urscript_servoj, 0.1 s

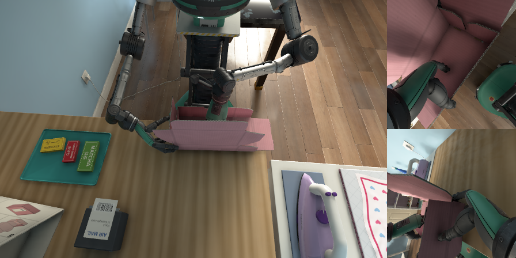R joints 31 19 -12 67 85 -77 25, 526 -100 880, -40 90 -19, 83 26 -49, 96, tips 17 -12 122, 24 105 125, 6 109 125, -10 40 66, -21 39 59. L joints 50 30 -63 102 47 -92 43, 410 58 843, -45 14 -88, -84 25 47, 88, tips -2 -3 122, 17 -105 123, 4 -107 124, -10 -38 59, -26 -36 54. Torso joints 292. Base. Camera 861 28 1551, -47 -6 -88, -10 99 -2
servoj([0.5451, 0.3369, -0.2090, 1.1621, 1.4796, -1.3515, 0.4436]) # right
rq_move(0) # right
set_thumb([0.017, -0.012, 0.122]) # right
set_index([0.024, 0.105, 0.125]) # right
set_middle([0.006, 0.109, 0.125]) # right
set_ring([-0.010, 0.040, 0.066]) # right
set_little([-0.021, 0.039, 0.059]) # right
servoj([0.8741, 0.5213, -1.1020, 1.7781, 0.8248, -1.6008, 0.7484]) # left
rq_move(20) # left
set_thumb([-0.002, -0.003, 0.122]) # left
set_index([0.017, -0.105, 0.123]) # left
set_middle([0.004, -0.107, 0.124]) # left
set_ring([-0.010, -0.038, 0.059]) # left
set_little([-0.026, -0.036, 0.054]) # left
set_torso([0.292])
set_base([0.000, 0.000, 0.0000])

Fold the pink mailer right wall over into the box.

servoj([0.5710, 0.3420, -0.2281, 1.1606, 1.4598, -1.3833, 0.6174]) # right
rq_move(19) # right
set_thumb([0.019, -0.009, 0.124]) # right
set_index([0.024, 0.106, 0.125]) # right
set_middle([0.006, 0.105, 0.125]) # right
set_little([-0.021, 0.038, 0.059]) # right
servoj([0.8708, 0.5109, -1.1054, 1.7439, 0.8491, -1.6041, 0.7285]) # left
rq_move(12) # left
set_thumb([-0.002, -0.004, 0.122]) # left
set_index([0.016, -0.106, 0.123]) # left
set_middle([0.006, -0.115, 0.123]) # left
set_ring([-0.010, -0.037, 0.059]) # left
set_little([-0.026, -0.036, 0.055]) # left
